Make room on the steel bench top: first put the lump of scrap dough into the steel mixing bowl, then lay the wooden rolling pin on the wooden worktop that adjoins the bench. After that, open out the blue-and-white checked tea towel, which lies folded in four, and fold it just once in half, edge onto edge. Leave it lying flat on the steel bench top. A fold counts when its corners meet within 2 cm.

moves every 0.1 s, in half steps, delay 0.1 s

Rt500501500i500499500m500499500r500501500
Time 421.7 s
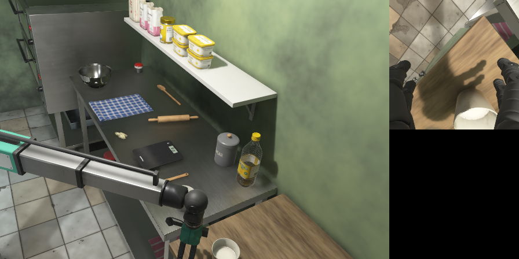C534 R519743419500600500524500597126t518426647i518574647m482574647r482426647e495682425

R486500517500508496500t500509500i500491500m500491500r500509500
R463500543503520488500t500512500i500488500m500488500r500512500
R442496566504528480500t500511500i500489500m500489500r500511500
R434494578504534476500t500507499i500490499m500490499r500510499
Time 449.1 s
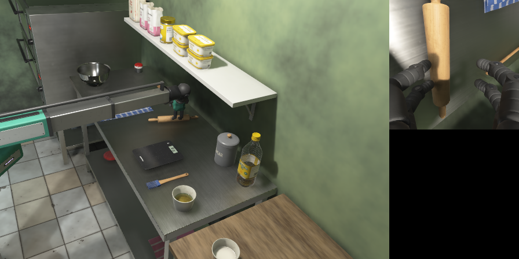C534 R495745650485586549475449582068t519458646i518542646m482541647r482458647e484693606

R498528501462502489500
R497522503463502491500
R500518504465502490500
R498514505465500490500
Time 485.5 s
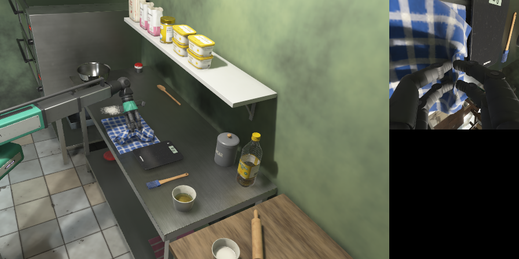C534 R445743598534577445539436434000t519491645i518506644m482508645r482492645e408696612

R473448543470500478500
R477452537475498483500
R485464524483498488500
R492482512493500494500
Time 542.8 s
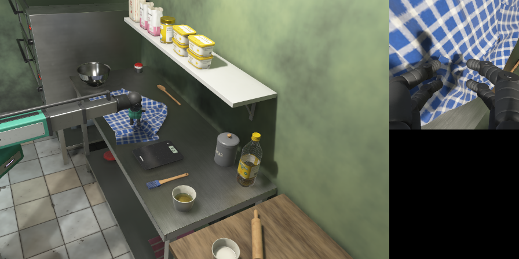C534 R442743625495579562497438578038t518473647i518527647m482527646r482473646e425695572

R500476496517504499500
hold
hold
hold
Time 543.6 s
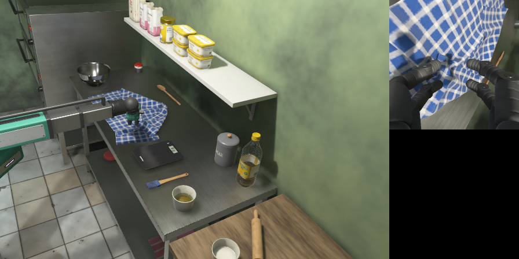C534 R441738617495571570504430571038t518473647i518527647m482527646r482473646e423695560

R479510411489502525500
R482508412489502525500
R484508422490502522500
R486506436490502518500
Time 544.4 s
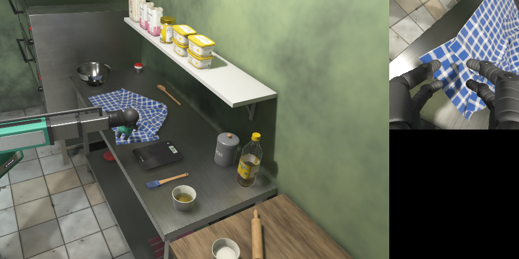C534 R434741588476575561523443579038t518473647i518527647m482527646r482473646e426695539

R495518509487500495500
R493536519474500490500
R492544526466500487500
R489542525460500485500
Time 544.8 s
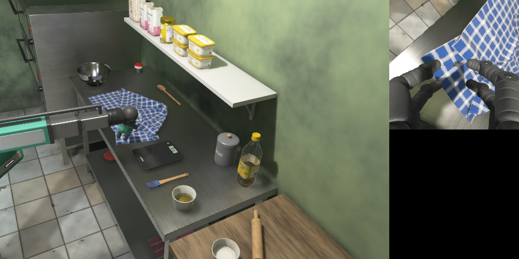C534 R433745590479582553521451584038t518473647i518527647m482527646r482473646e424695545

R490538522459500483500
R492530517459500483500
R494524511460500485500
R495516509463500486500
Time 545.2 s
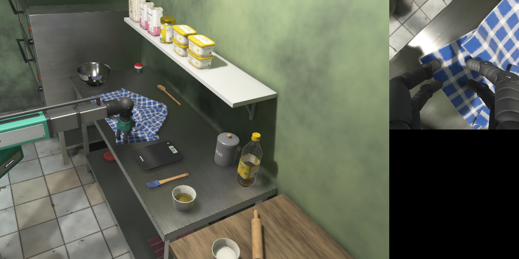C534 R432754594490596526516476596038t518473647i518527647m482527646r482473646e417695563

R499508507468500488500
R498504505476500491500
R499500503487500495500
hold
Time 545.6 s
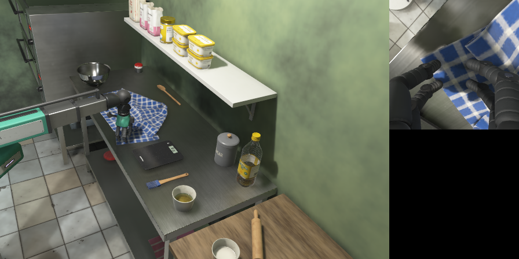C534 R431756595499600502515498599038t518473647i518527647m482527646r482473646e413695577

R500500500
hold
hold
R500506500e499506498
R500512500e499512498
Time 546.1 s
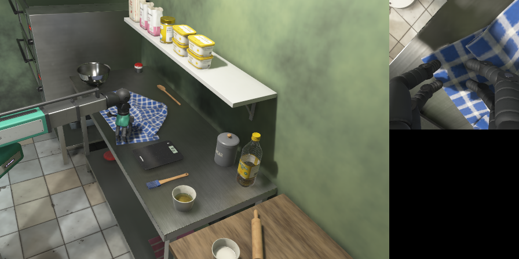C534 R431756595500600500515500599038t518473647i518527647m482527646r482473646e412695578

R500512500e499512498
hold
hold
R501502502m500500501r500499501
Ri500501501
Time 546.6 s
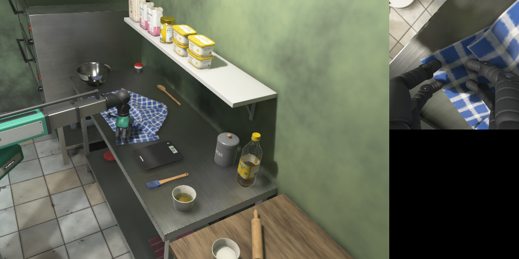C534 R431758594500600500515500599037t518474646i518527646m482527646r482474646e413696578

hold
R502502495500498500500
R504502480500494500500r500499502
R508502465500490500500r500498502
R511502457500486500500t501497501r500496502
R513502457498486501500t501496502i500500502m500500502r500494503
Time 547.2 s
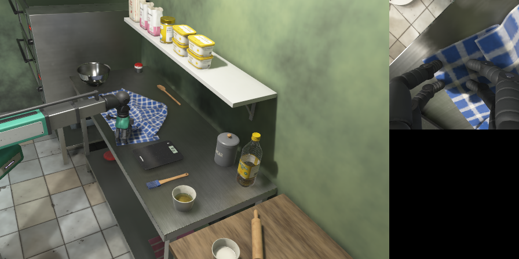C534 R432758591500600501511499599036t518475646i518527646m482527646r482477646e413697575

R513502457498486501500t500495502r500492503
R516502458498486501500t500495502
R519504459498486501500t500495502r500491502
R516504468497488499500t500494502r500490502
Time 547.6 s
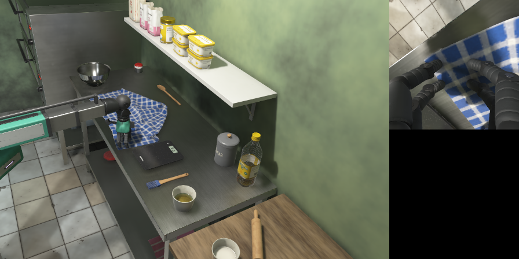C534 R434758582500600501500499600038t519475646i518528647m482528647r482477646e415696567

R511504482i500498501r500489503
Rt499493502
Ri500498500m500498500r500490502
Rt499492501i500498500
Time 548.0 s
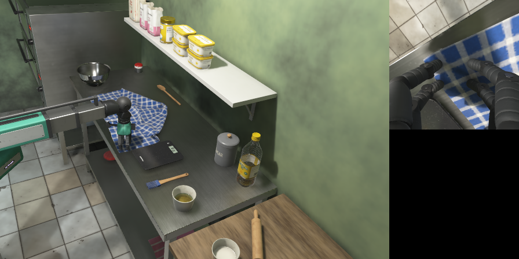C534 R435758578500600501495499600037t519475646i518528647m482528647r482475646e416696563

Ri500498500r500490502
R505502498498500501500t500492502
Rm500499501r500490503
Rr500493502
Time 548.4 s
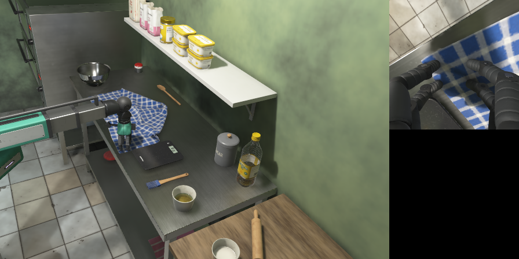C534 R435758578500600500495500600039t518472647i518526646m482527646r482473646e416696564

Rt500503500i500495499m500494499r500504500
Rt500506498i500492498m500492498r500509498
R504500498t500505499i500494499m500494499r500507499
R501492502i500498500m500498500e500490496
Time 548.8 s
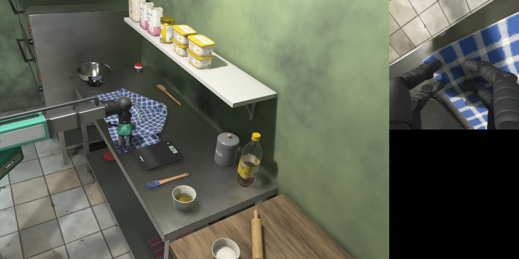C534 R436758578500600499495501600030t518475645i518521645m482521645r482477645e416696564

R500486500r500500501e499486498
Rt500496501i500507501m500507501r500494501
Rt500496501i500507501r500494501
Rm500506501
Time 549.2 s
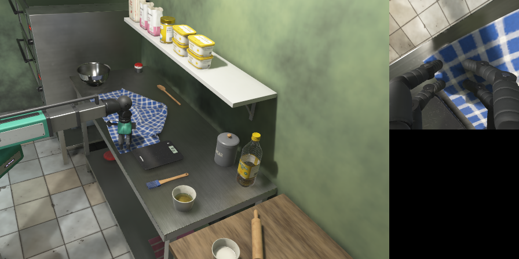C534 R436756578500600500495500600033t518475646i518523646m482523646r482476646e416695563

hold
hold
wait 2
R504498505509500511500
R509496509520500524500
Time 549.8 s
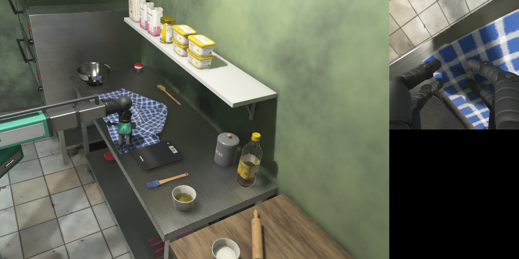C534 R436756578499600501495499600038t518473647i518527646m482527646r482473646e416695563

R511490510525500530500
R510482513526500534500
R511474515527500536500
R514466520527498536500
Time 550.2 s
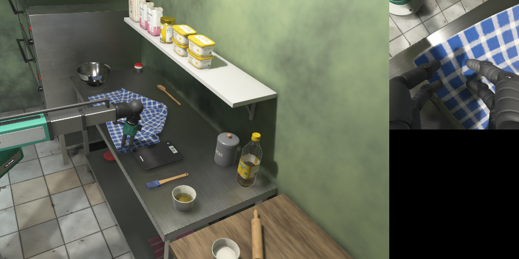C534 R438753581475595520498479598038t518473647i518527646m482527646r482473646e429695557

R519464542522496534500
R527464569517494532500
R531470587510492526500
R531476593505490522500
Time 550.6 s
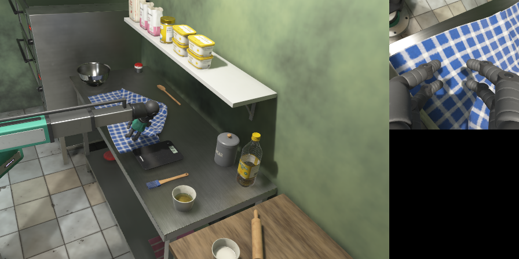C534 R442745593452582532501464593038t518473647i518527646m482527646r482473646e447695559

R529476599504490518500
R530478594504490518500
R526478582503492516500
R523482566501494513500
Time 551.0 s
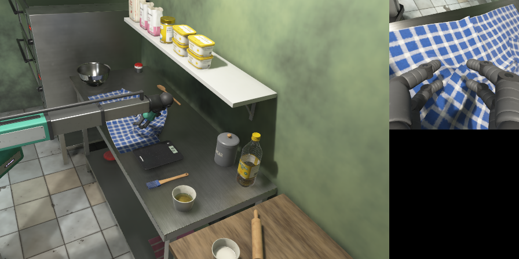C534 R448740614438573530499462592038t518473647i518527646m482527646r482473646e463695580

R512490536
R500496511501500502500
hold
hold
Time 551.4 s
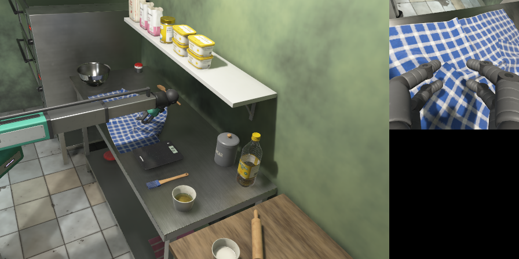C534 R450738621435570529499462592038t518473647i518527646m482527646r482473646e469695590

R495516504491498491500
R489530509485496482500
R483536512480496476500
R483538512478496475500
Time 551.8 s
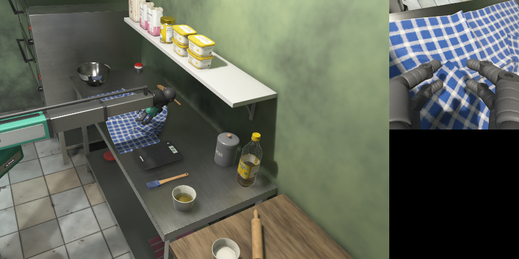C534 R448742622441577522495469595038t518473647i518527646m482527646r482473646e466695593

R482536513475496474500
R482532515475496474500
R483524512479496477500
R486516508485496481500
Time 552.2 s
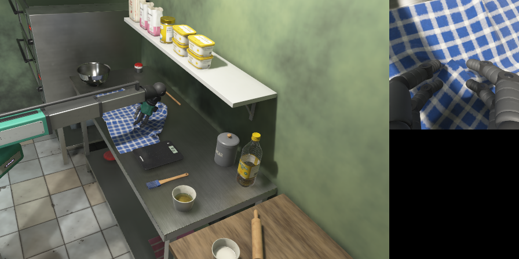C534 R445750625456590505487488599038t518473647i518527646m482527646r482473646e454695604

R494508505491498489500
R498502501
hold
hold
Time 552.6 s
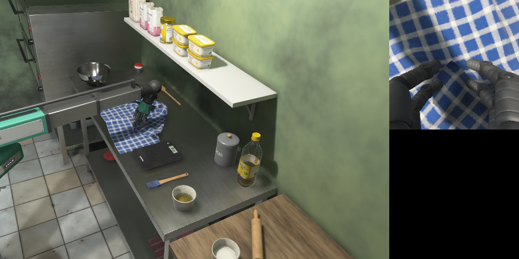C534 R444752625463593499486495599038t518473647i518527646m482527646r482473646e448695609

R497494499508512507500t500496500i500505500m500504500r500495500
R497486497514526516500t500494500i500506500m500506500r500494500
R496480495515534519500
R495478498515536519500
